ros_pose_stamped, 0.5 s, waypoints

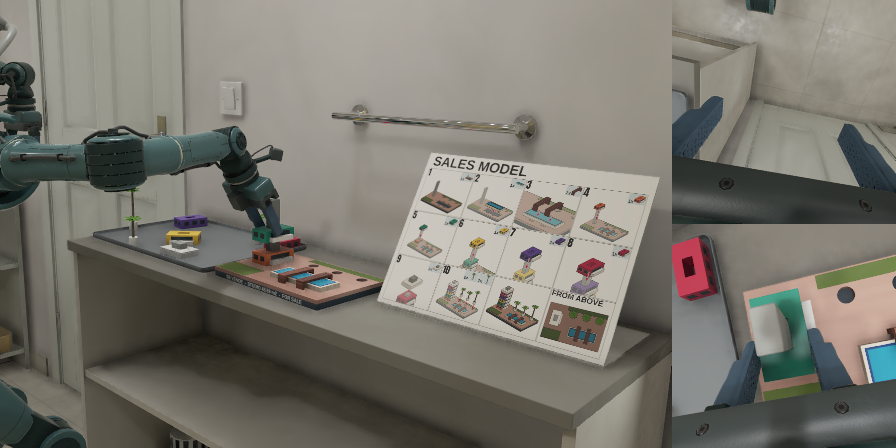R 506 -451 896, 50 -2 -87, -4 -100 0, 45. L 324 262 985, 0 0 -100, 0 100 0, 110. Base. Camera -482 -1540 1216, 72 66 -21, 68 -74 2
right_pose: {position: {x: 0.5055, y: -0.4511, z: 0.8963}, orientation: {x: 0.966, y: -0.022, z: 0.259, w: 0.004}}
right_gripper: {position: 0.0446}
left_pose: {position: {x: 0.3237, y: 0.2619, z: 0.9854}, orientation: {x: 0.000, y: 1.000, z: -0.001, w: 0.000}}
left_gripper: {position: 0.1100}
base: {forward: 0.0000, left: 0.0000, turn_left: 0.000}

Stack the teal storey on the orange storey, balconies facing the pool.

right_pose: {position: {x: 0.5054, y: -0.4510, z: 0.8725}, orientation: {x: 0.966, y: -0.022, z: 0.259, w: 0.004}}
right_gripper: {position: 0.0358}
left_pose: {position: {x: 0.3237, y: 0.2618, z: 0.9851}, orientation: {x: 0.000, y: 1.000, z: -0.001, w: 0.000}}
base: {forward: 0.0000, left: -0.0002, turn_left: 0.000}
